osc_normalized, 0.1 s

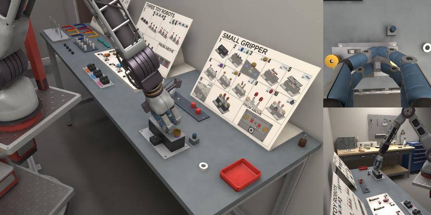R 769 167 83, 23 28 -93, 84 -54 4, 0, tips 18 -4 146, 18 6 146, -18 12 146, -18 -14 145. Camera 1030 -471 619, -34 75 -56, 91 41 0

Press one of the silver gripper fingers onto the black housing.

[0.000, -0.001, 0.009, 0.000, 0.000, 0.000, 1.00, 0.000, 0.000, 0.000, 0.000, 0.000, 0.000, 0.000, 0.000, 0.000, 0.000, 0.000, 0.000]
